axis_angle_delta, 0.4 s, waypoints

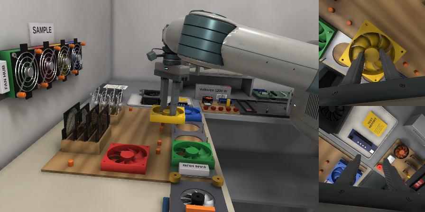R 464 -461 175, 0 0 -100, -87 -50 0, 56. L 563 -82 100, 0 0 -100, 71 -70 0, 39. Base. Camera 555 778 385, 5 -95 -30, -100 -7 6

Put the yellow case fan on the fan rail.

right position: 0.0 0.0 0.0
left position: -8.2 -7.0 -0.9; rotation: -0.43 0.86 -0.28 0.4; gripper: 2.9
base: 0.0 0.0 0.0
